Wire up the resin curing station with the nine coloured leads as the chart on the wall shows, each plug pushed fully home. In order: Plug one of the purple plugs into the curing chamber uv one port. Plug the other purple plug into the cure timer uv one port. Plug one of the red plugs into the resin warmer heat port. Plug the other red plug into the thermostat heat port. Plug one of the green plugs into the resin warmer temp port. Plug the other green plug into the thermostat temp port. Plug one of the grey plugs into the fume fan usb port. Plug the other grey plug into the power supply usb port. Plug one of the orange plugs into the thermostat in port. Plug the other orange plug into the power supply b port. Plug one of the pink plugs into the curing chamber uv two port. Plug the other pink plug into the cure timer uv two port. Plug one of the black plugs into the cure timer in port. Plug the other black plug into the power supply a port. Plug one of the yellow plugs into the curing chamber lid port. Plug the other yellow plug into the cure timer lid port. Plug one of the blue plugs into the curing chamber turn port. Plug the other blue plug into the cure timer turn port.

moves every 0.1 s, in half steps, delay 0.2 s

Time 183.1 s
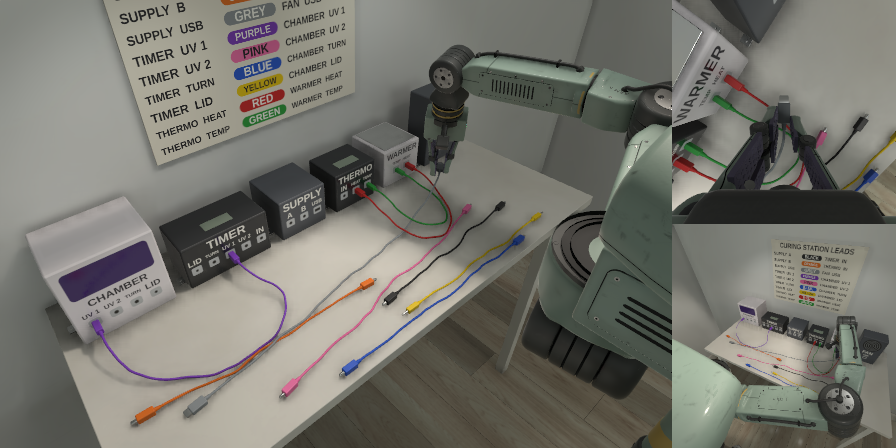C540 R559638473504598519598500480015e618577395

R539500561503442500500
R540504563502440499500
R540514563502442499500
R538520564502442499500
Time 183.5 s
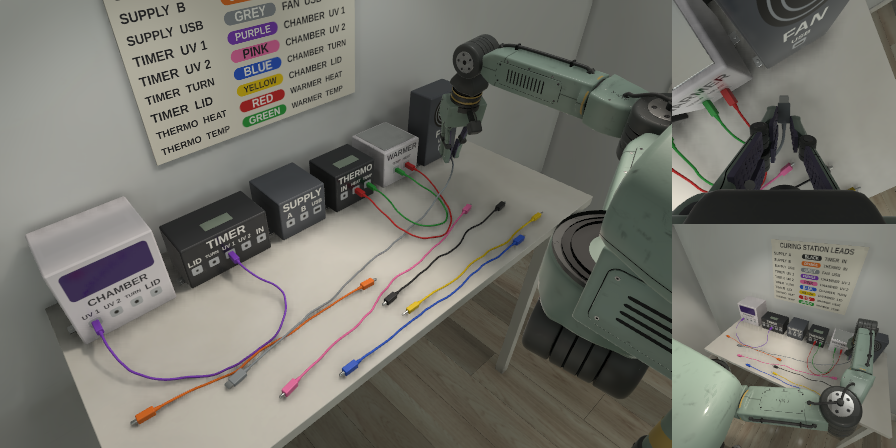C540 R567638486495598520598501522015e618582397

R532528559502448499500
R520540551502460499500
R507538535502476499500
R501520517
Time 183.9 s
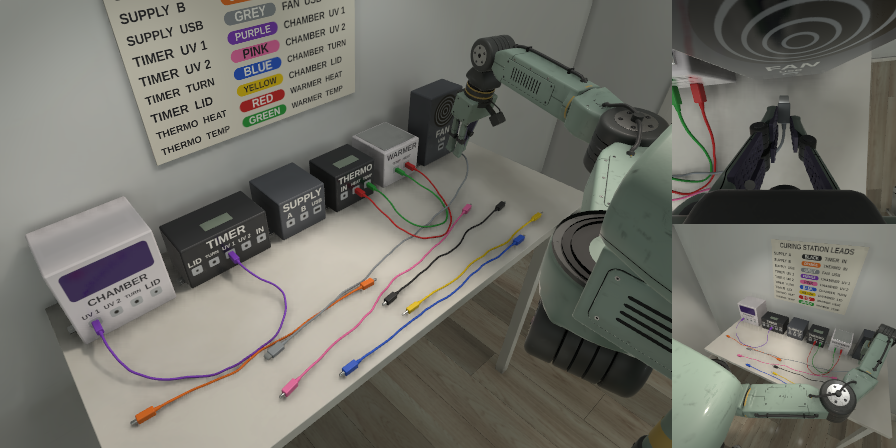C540 R574643499488598516581501558015e611589403

hold
hold
hold
R500502500
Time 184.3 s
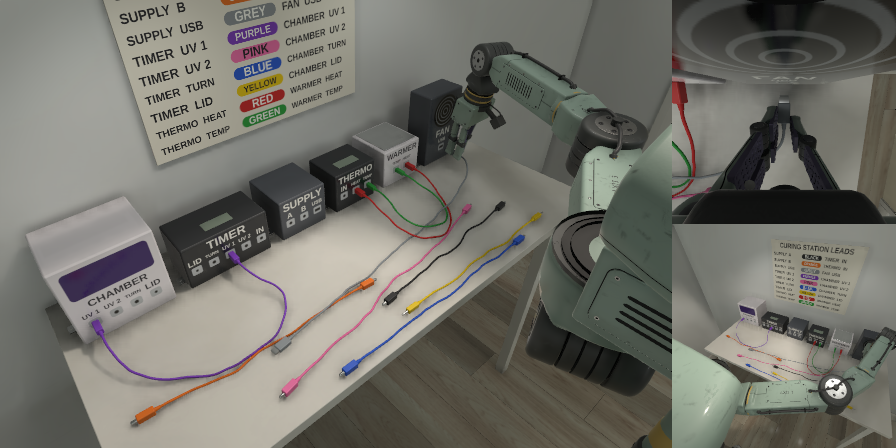C540 R575647502487598516577500564015e605592406

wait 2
R490500510
R481500521501500502500e467494516
R479500525
R485498520503500500500
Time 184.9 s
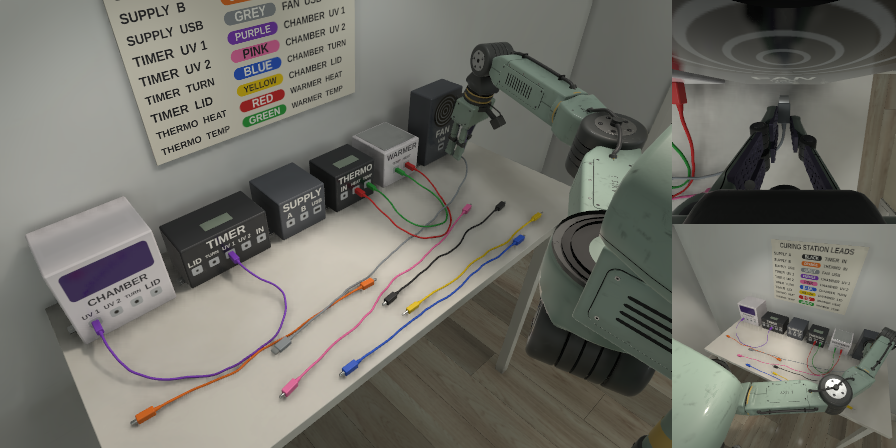C540 R574647503487598516577500564015e604593406

R485500520
R482502519
R484502518504500502500
R490502510
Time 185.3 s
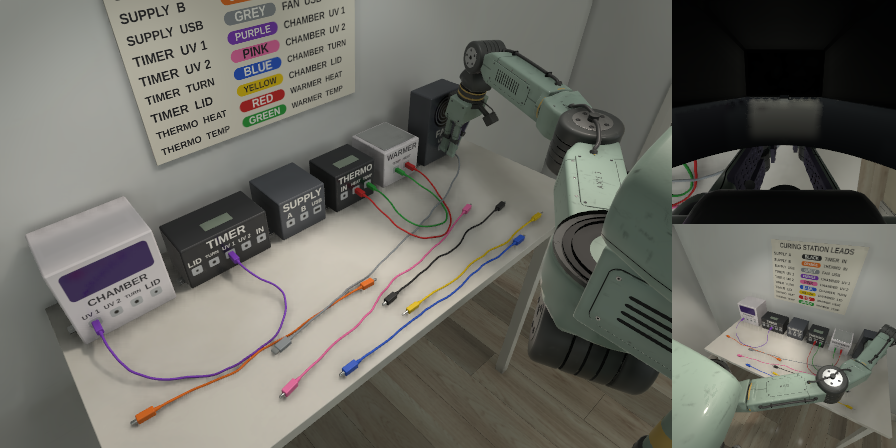C540 R571647507487598515577500564015e597592409

R495502504504500502500
R502502499503500500500
R500500497
hold
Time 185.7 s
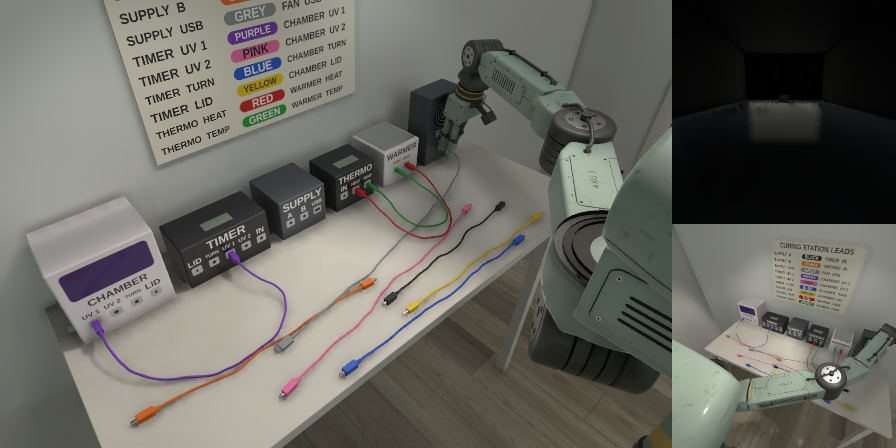C540 R571647507487598515577500564015e596592409

hold
R499500498500500500511
hold
hold
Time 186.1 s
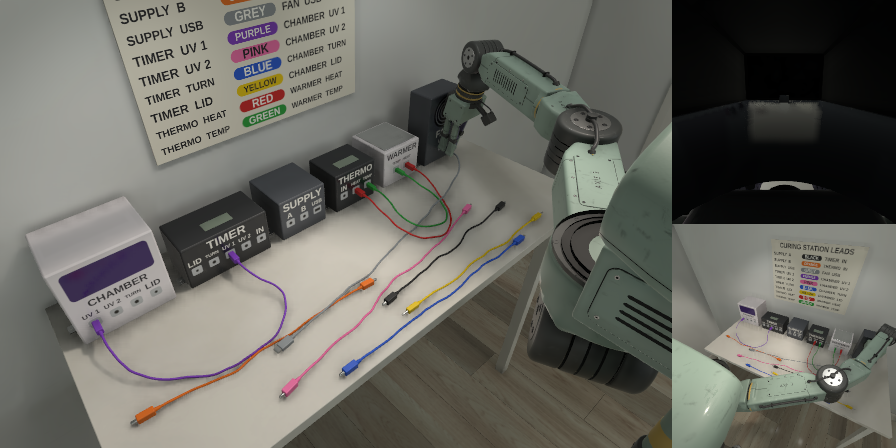C540 R571647507487598516577499564015e597592409

hold
R502498499
R502482499
R499464493498498501500
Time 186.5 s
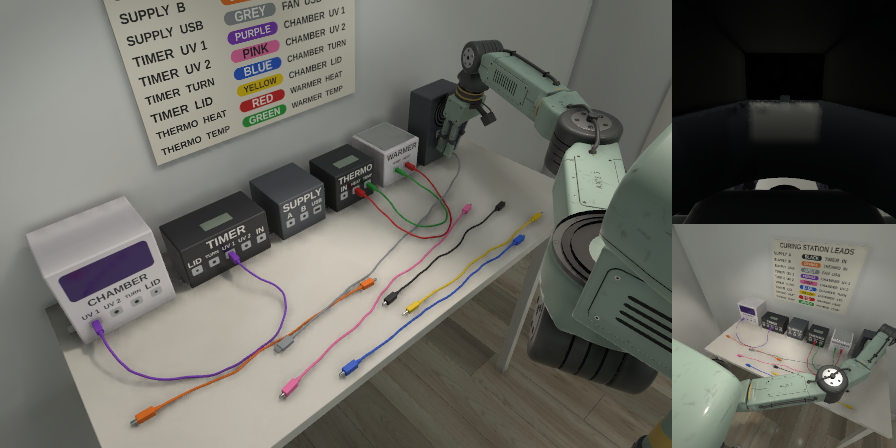C540 R571647507487598516577499564026e598592409

R481460464500488500500
R461470429500478500500e572476465
R446480407500470500500
R436488398498466501500
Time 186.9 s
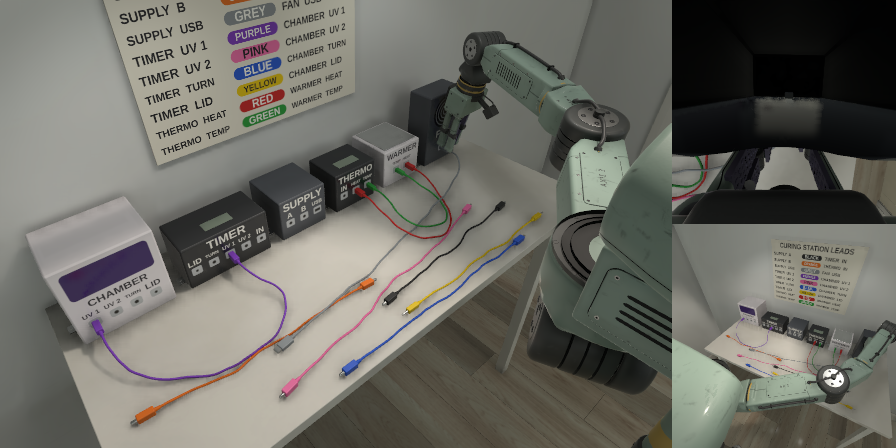C540 R569641504486598516575500567026e601589407

R430492400498466501500e547494470
R429496398497464500500e534496478
R430494400497464500500e525498483
R427496399497464502500e517500489
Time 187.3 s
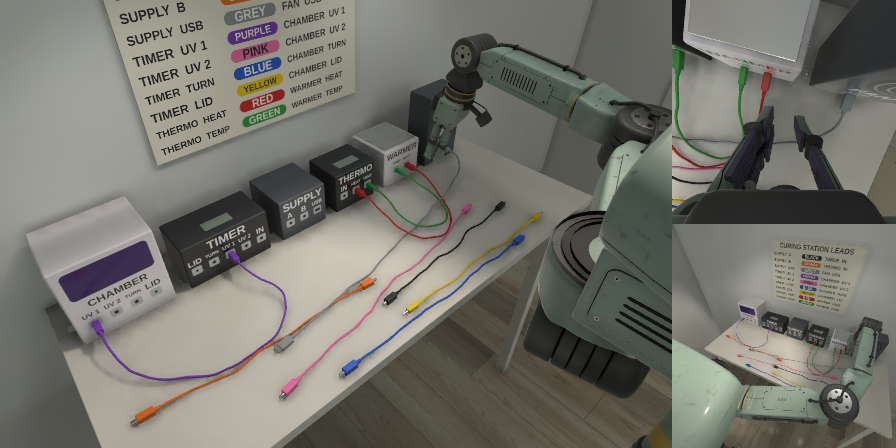C540 R556638483483598513557499582026e615587399

R426498398497462502500e512496490
R427498399498462501500
R427498399497464500500
R424498399497464500500e491500507
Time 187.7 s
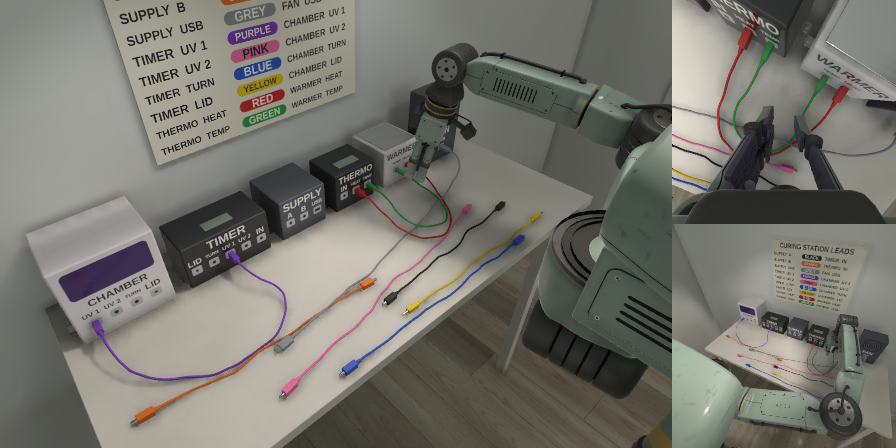C540 R542637462481598508534499594026e620586396

R426500401498462501500e483496511
R426498401498462501500e477500516
R429498401497462500500e472502520
R427498399498462501500e460500524
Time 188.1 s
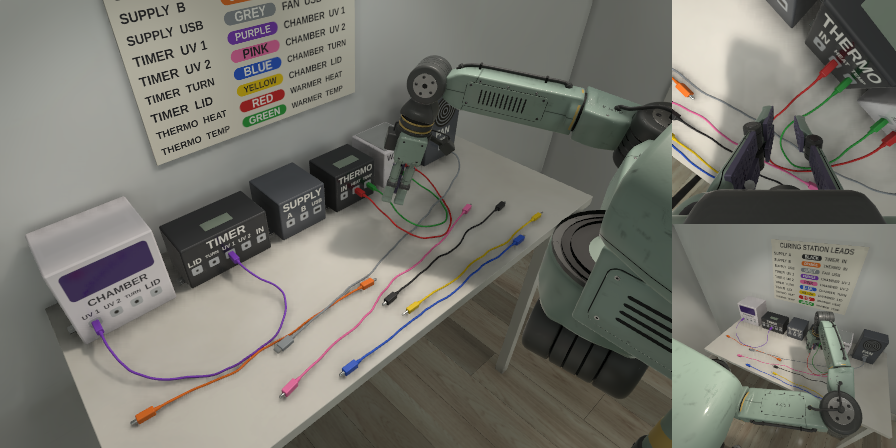C540 R526636440480598503508499600026e618585397

R429502401498464501500e456498525
R426500401498464501500e448498528
R426500401498462501500e440498530
R427500402498462501500e430498531
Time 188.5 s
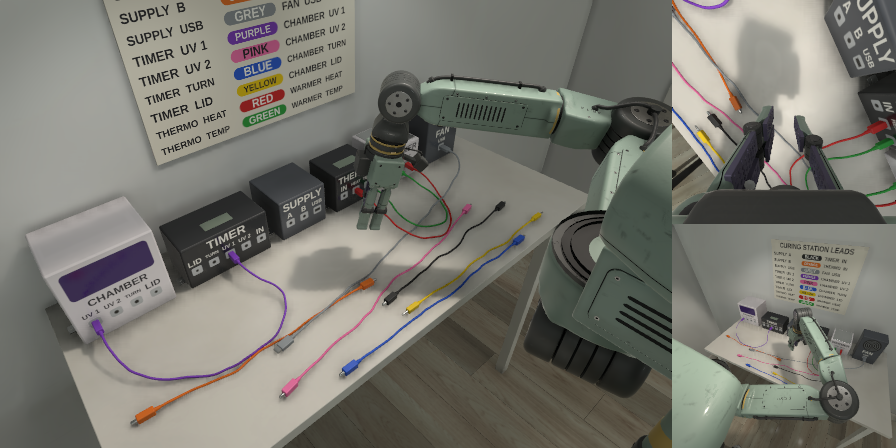C540 R511636419480598497480499598026e611585402

R428500404498464501500e426496529
R427500402500464500500e413498529
R426500401500464500500e403498526
R427500402498464501500e401496520
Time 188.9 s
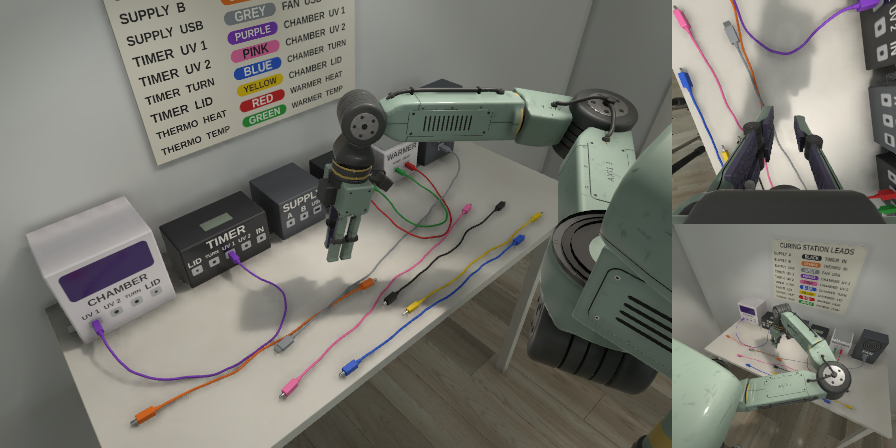C540 R495636398482598491455500589026e597584408

R427502402498466501500e393494514
R428504404498470501500e391496508
R435504416498480501500e400496500
R448502434498488501500
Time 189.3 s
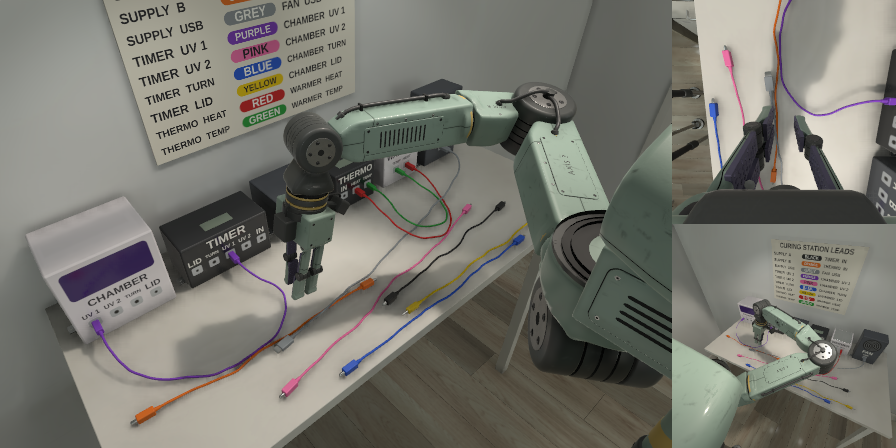C540 R480636377485598487433500574026e575582413

R469502461
hold
R500500500
R501500502500500500500
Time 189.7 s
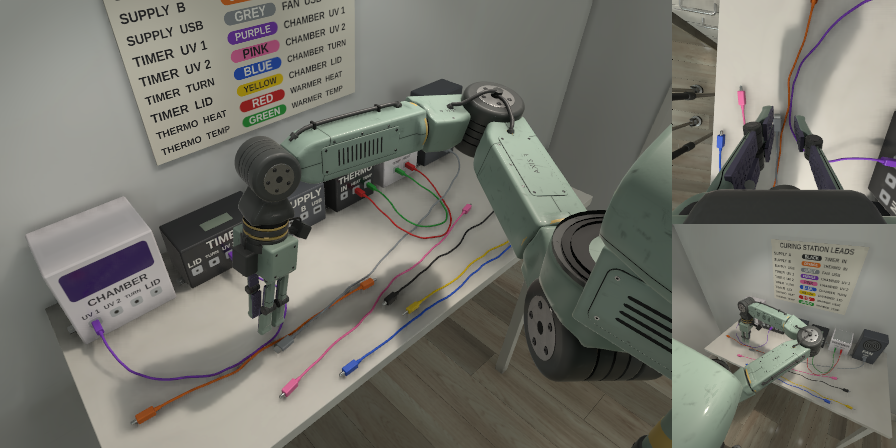C540 R469637362487598485425500566026e558582412

hold
R504504502
R520524512
R536550523500502500500
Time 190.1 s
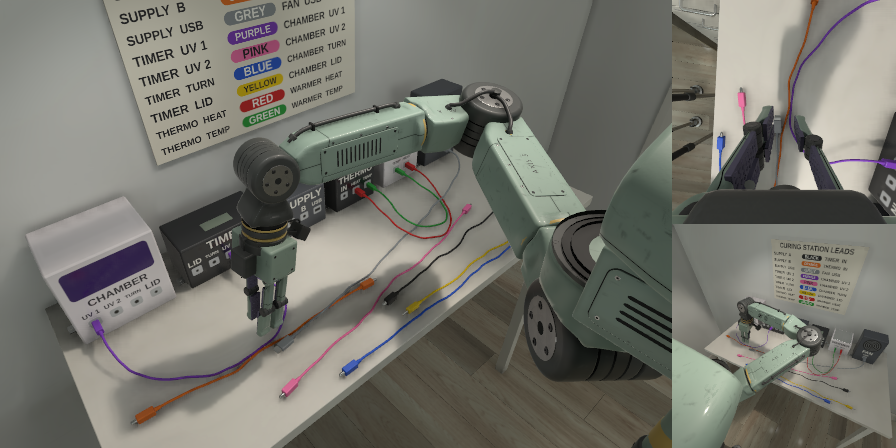C540 R469637362487598484425500566026e557582412

R541562526e555530508
R539562523e549524504
R524552514
R508540504
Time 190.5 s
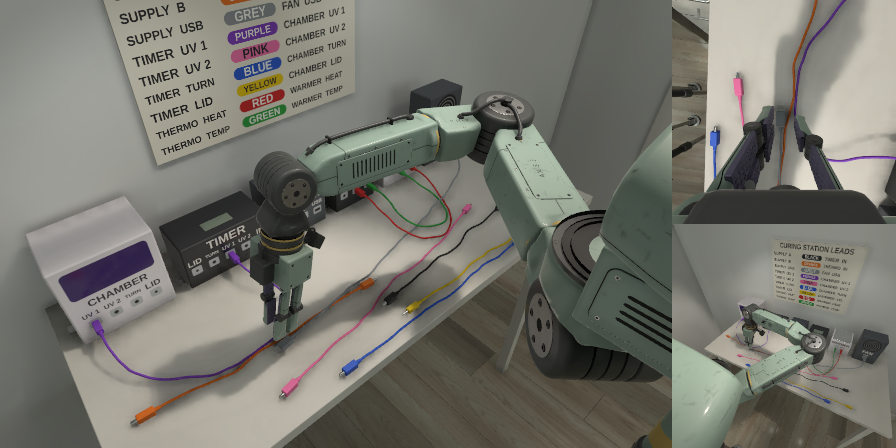C540 R475646366486598484426500567026e565587414

R506524495
R513506487
R517498486
R514500489
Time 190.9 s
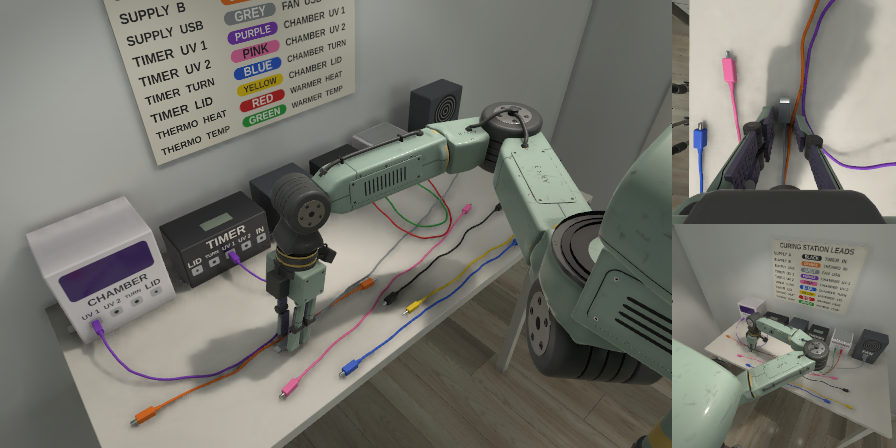C540 R478655367486598484426500567026e569591414

R507500492
hold
R502504499
R502510499
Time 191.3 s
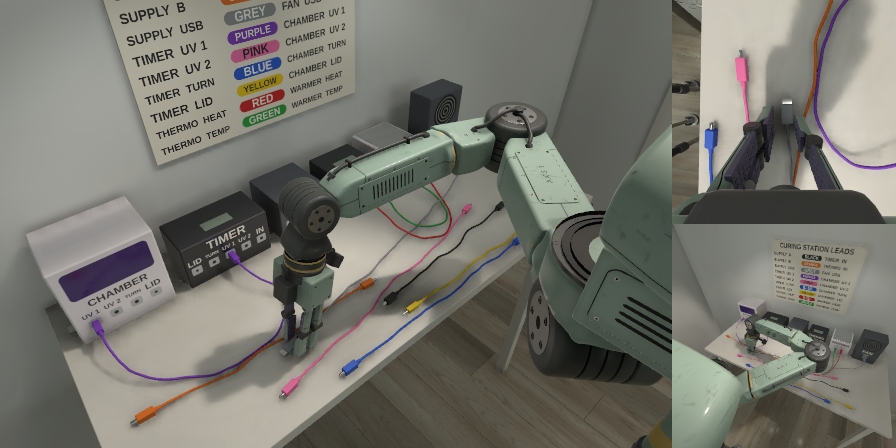C540 R481654365486598485426500567026e571591414

R500508500
hold
hold
hold
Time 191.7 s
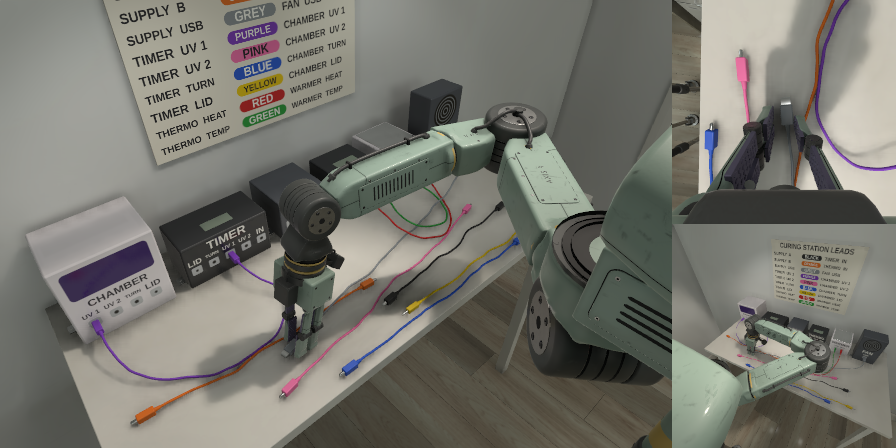C540 R481655365486598485426500567026e571591414

R500506500500500500474
hold
hold
hold
R498504501
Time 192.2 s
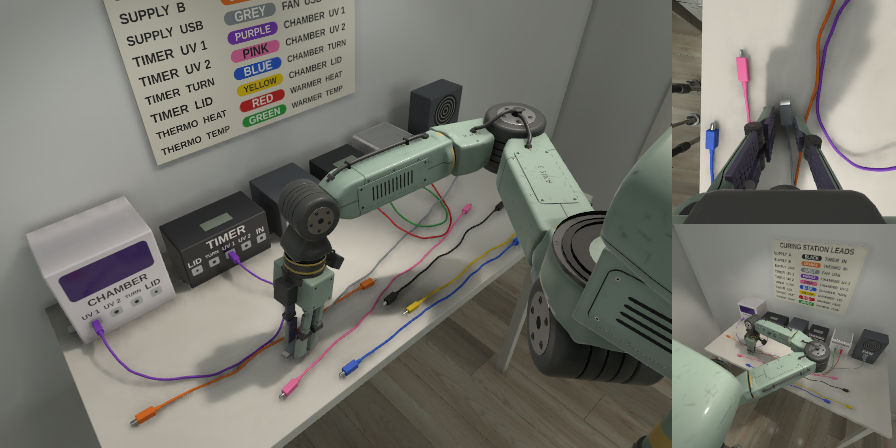C540 R481655364487598484426501567022e570591414

hold
hold
hold
R499488506501504502500
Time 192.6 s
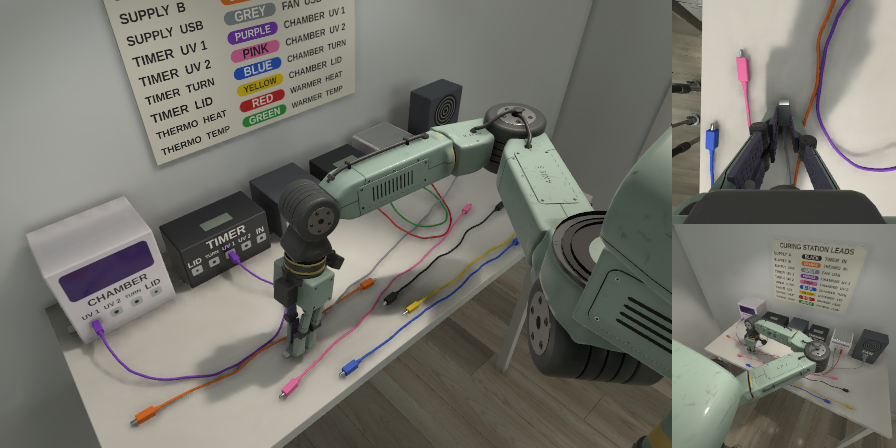C540 R481655364487598484426501567015e570591414

R500460510501508502500e514476499
R505438529500520500500e527464496
R513436558500538500500e547462491
R517450579500552500500e558470489
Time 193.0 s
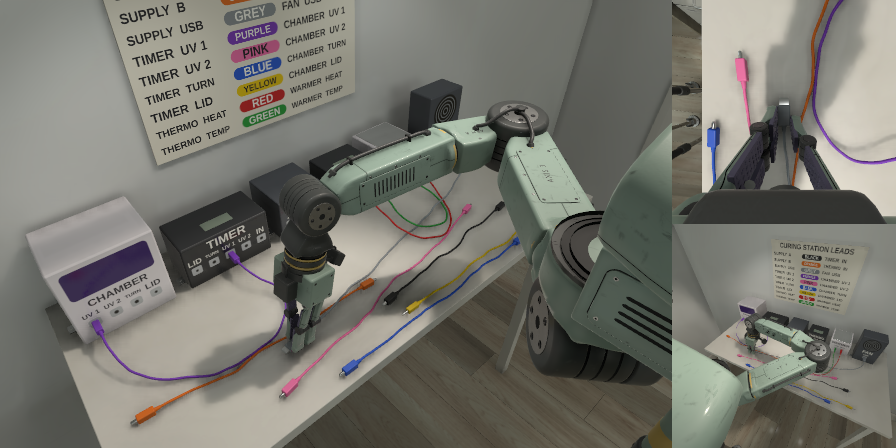C540 R481652366486598485428500569015e572589414

R519464587500560500500e557476488
R519478585500560500500e548478487
R517486586500560500500e546478487
R519490587500558500500e536482487
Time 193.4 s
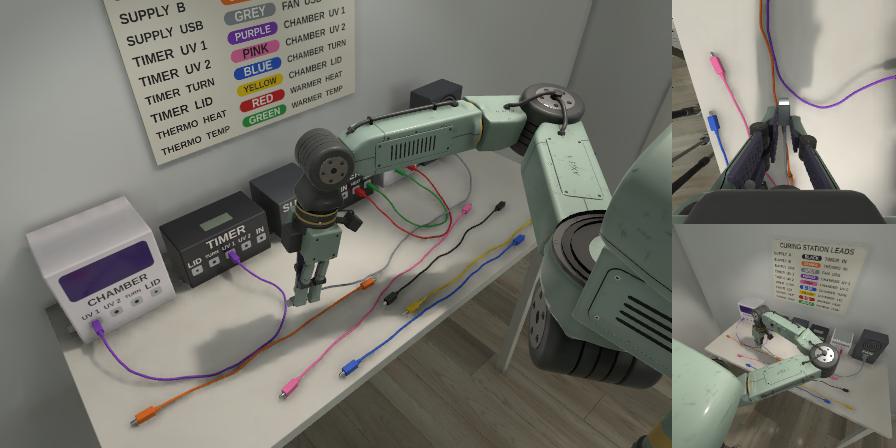C540 R484640381481598491456500590015e583582412

R520494589500560500500e533480487
R520498586500562500500
R519500585502560499500
R518504583502558499500
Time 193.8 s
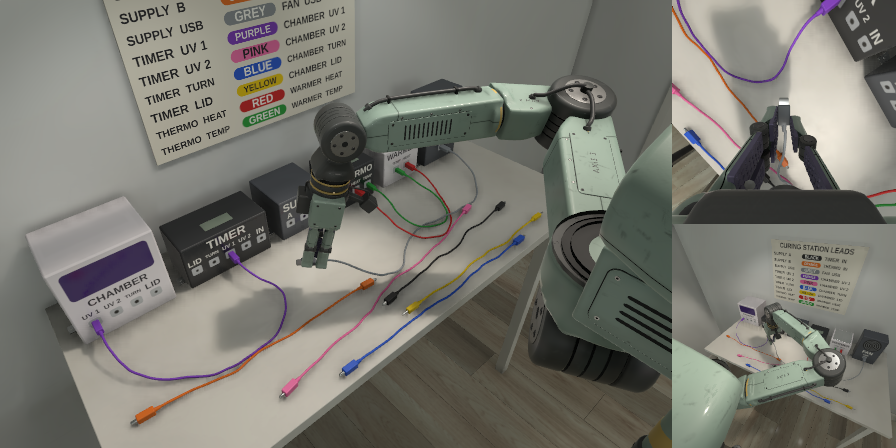C540 R488638397479598498493500600015e591579409

R520508586503560500500
R520512586503560500500e506488495
R516516584500558500500e499490498
R511526578500552500500e488500504
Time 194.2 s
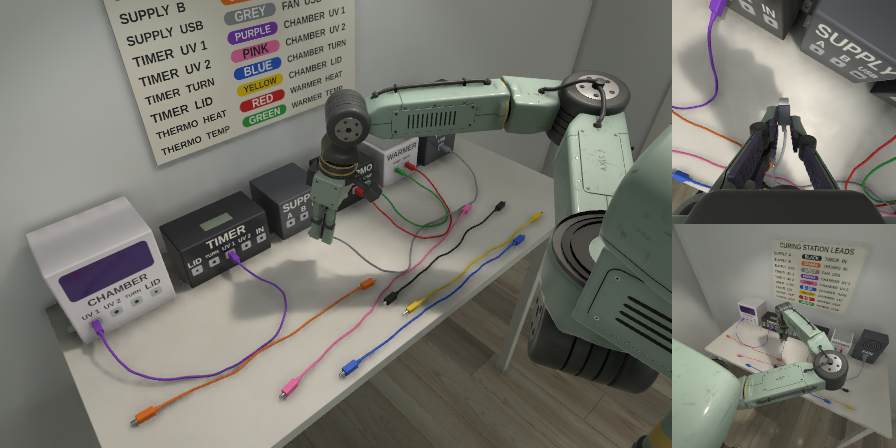C540 R493639418481598509543500590015e594577408

R505540567502542499500
R501536546503526500500
R498516520
R500502503501502502500
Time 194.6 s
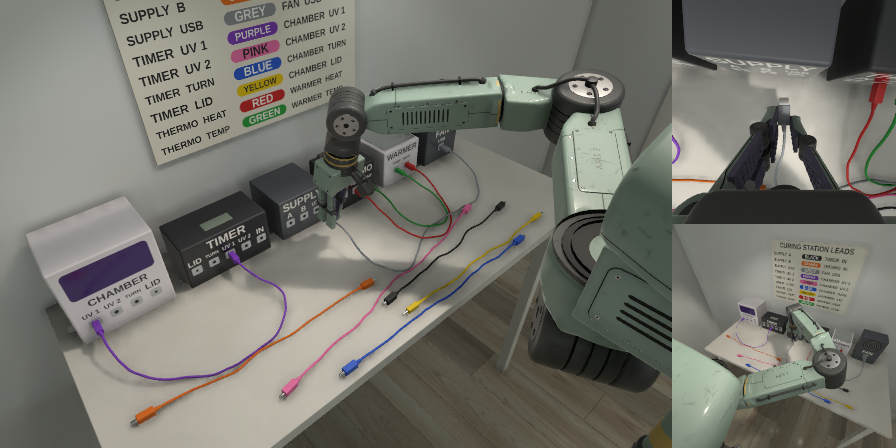C540 R495644434487598515574500568015e592577408

R500500497500500500500
hold
R494500505
R485500517
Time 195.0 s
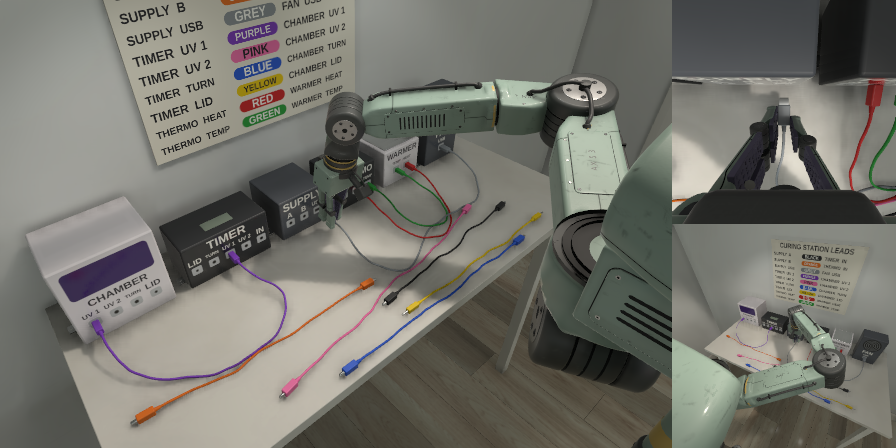C540 R495647437487598516577500564015e591578409

R481500521
R482500519501500502500
R485500517
R485500520504500502500
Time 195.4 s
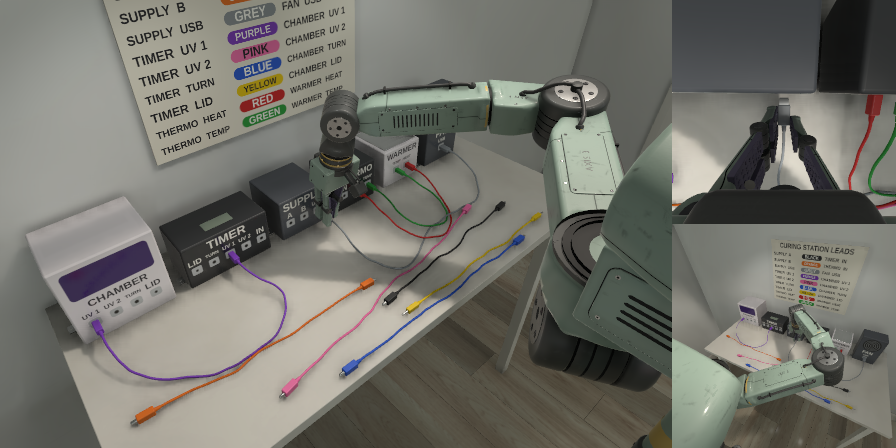C540 R493647440487598516577500564015e588579410

R483502521e484496502
hold
R495502507502500503500
R500502500502500503500
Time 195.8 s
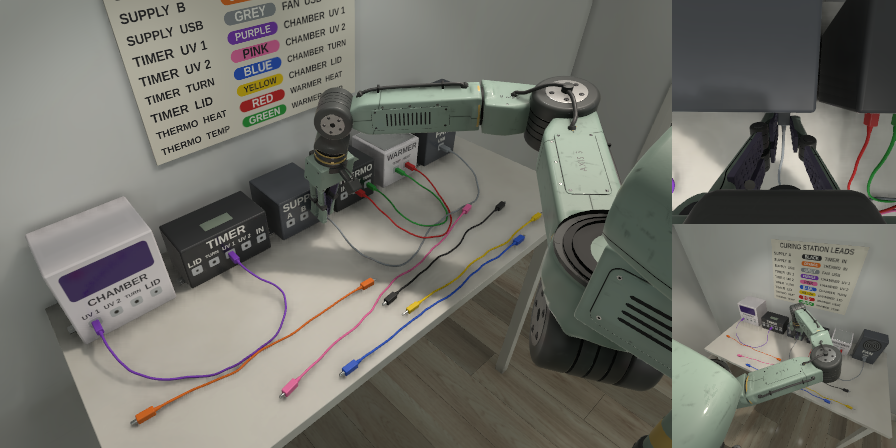C540 R491647442488598516577499564015e586579410

R503500495501500502500
hold
hold
R502500496499500498511
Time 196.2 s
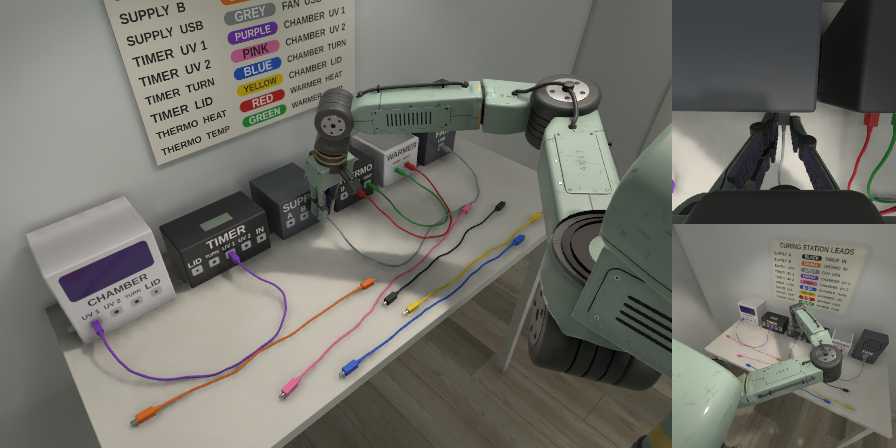C540 R491647442487598517577500564015e586579410

hold
hold
hold
hold
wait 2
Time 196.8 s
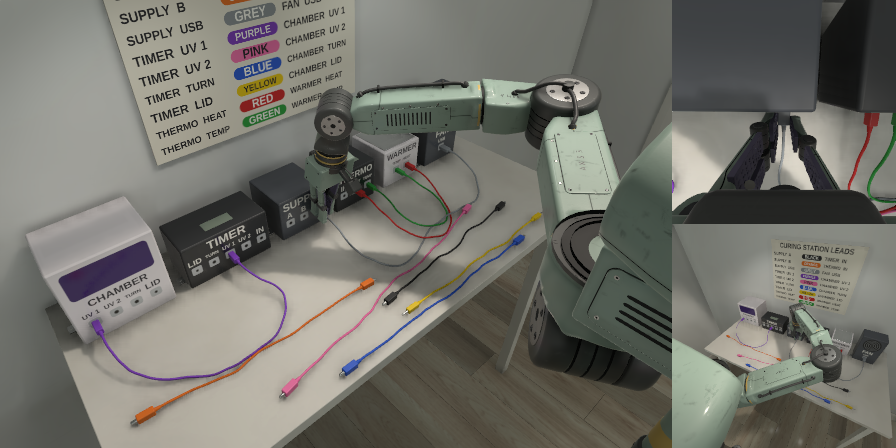C540 R491647442487598517577499564015e586579410

hold
R500498500
R502480499
R503464495498502501500
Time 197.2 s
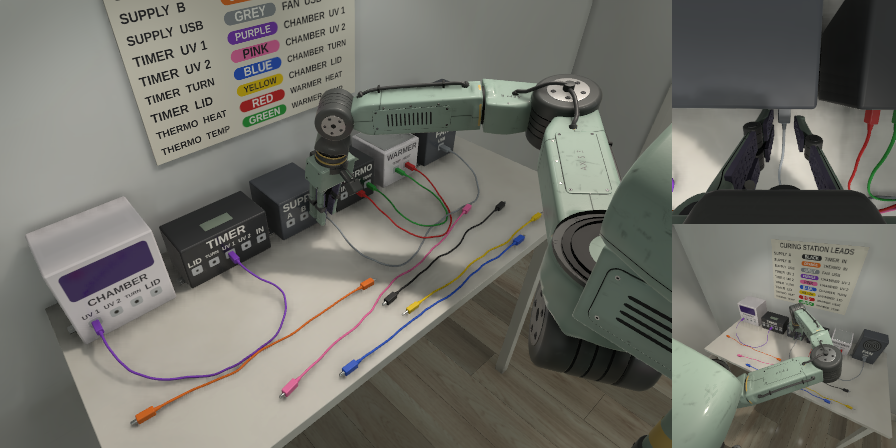C540 R491647441487598516577499564026e586579410

R513460477498518501500
R523466461500538500500e516458485
R527476453502550499500e512454483
R526486449500556500500e510466487
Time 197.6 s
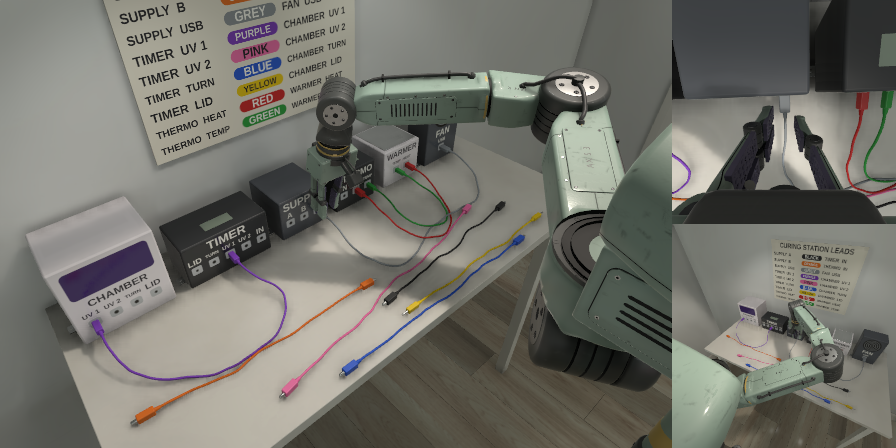C540 R493640438488598517582500557026e588576409

R524494450498556501500e510500497
R525496452499558498500e506504501
R525500452499556498500e500492497
R524500450500556500500e499496498
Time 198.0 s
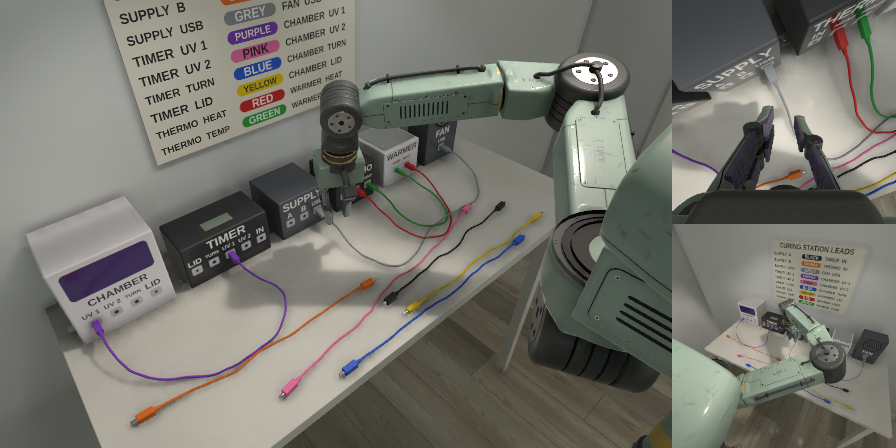C540 R499637427496598521598500519026e591570407

R525502452500556500500e501516504
R524504453499558498500e498508504
R524506453497558500500e494494499
R524508453500556500500e495486497
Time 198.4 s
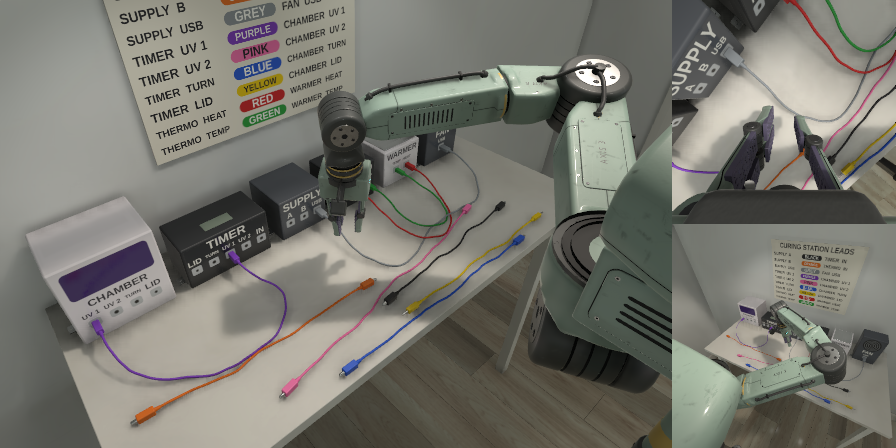C540 R504637417505598521597500477026e591571407

R527512450500558500500e499486496
R527514450497556500500e499488496
R525514452497548500500
R523514456500538500500
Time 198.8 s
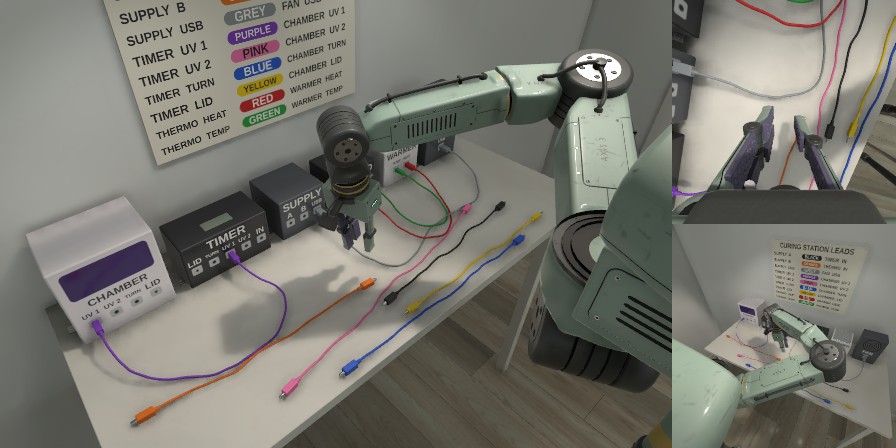C540 R509639406513598517579501439026e591568406

R516510472500522500500
hold
hold
hold
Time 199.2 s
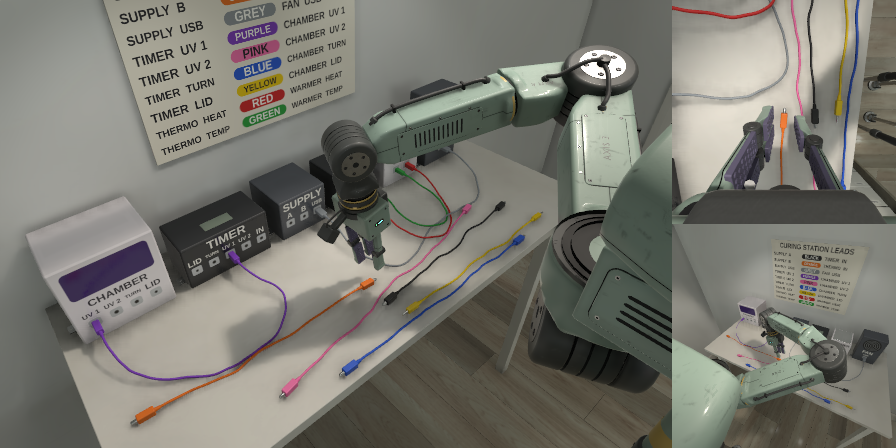C540 R514641399516598514564500423026e592567405

hold
R484524490500506500496
R472548481500510500500
R473558483500510500500
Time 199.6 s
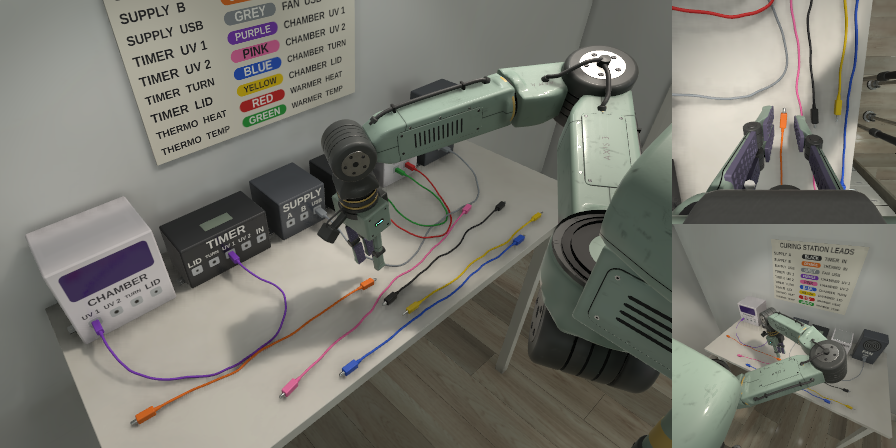C540 R513642399516598513563500422026e592567405

R485552491500506500500
R496538495
R500524500e497506502
R500514500
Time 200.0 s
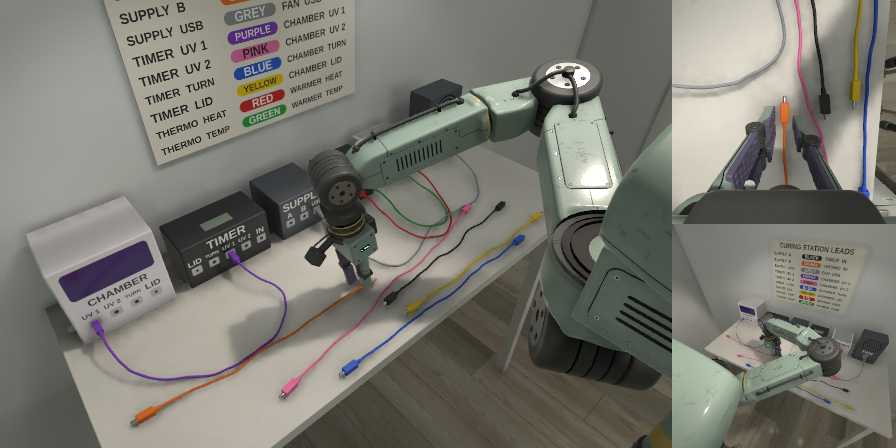C540 R509653396517598512558500419022e584573409

hold
hold
R500506500499500498478
hold
hold
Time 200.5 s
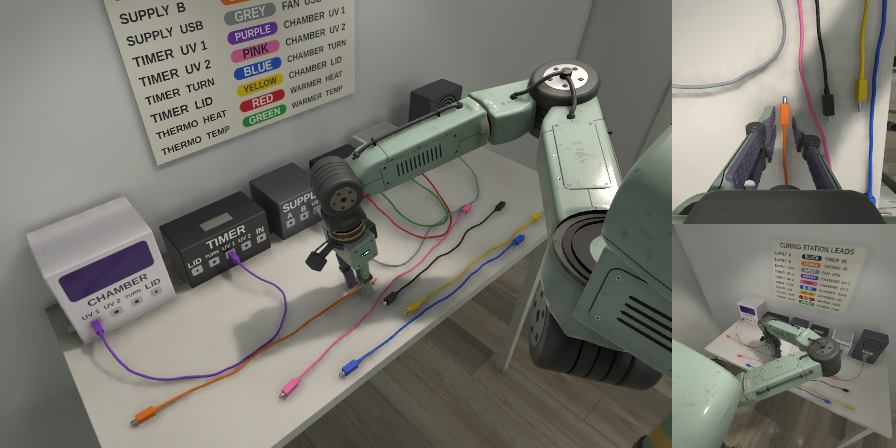C540 R509655396517598513558500419022e584573409

hold
R502504496
hold
hold
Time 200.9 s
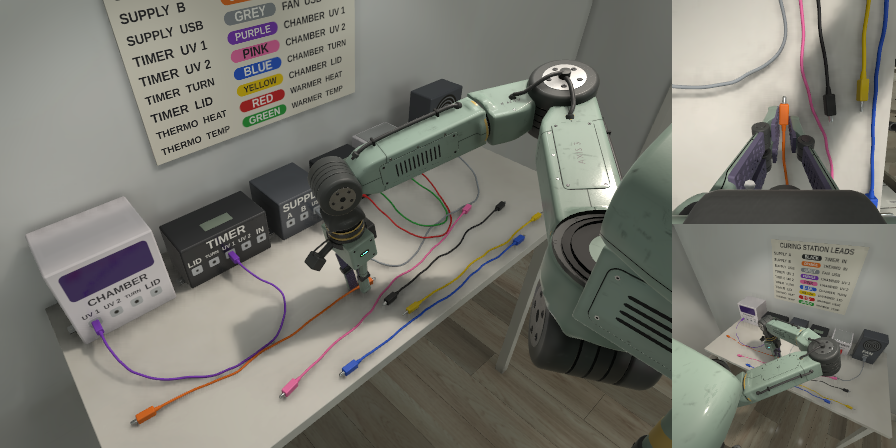C540 R509655396517598513558501419011e583573409

hold
R502488499499498498500
R501460504500494500500
R502438522500480500500
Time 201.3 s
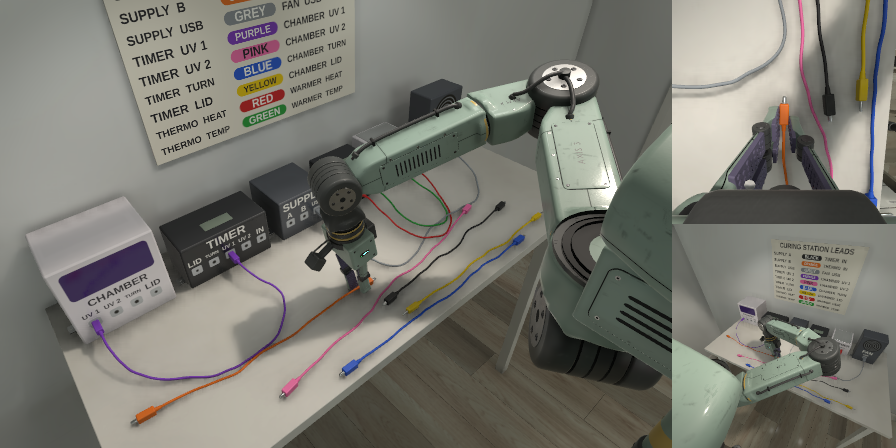C540 R509655396517598512558500419011e583573409

R502436542500462500500
R502448557500448500500e533486487
R503464564500442500500e531494488
R503476564500442500500
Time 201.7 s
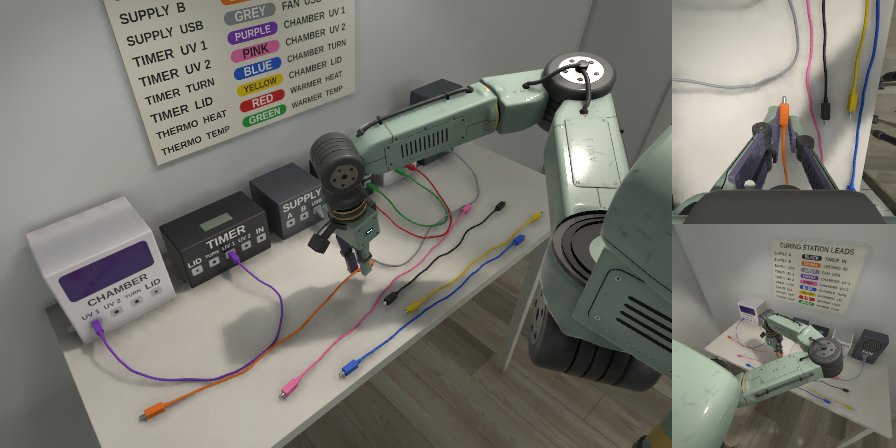C540 R509645400515598515570500428011e588570407

R503484562500442500500
R503490562502442499500
R504496563502442499500
R504498563500442500500e529518495
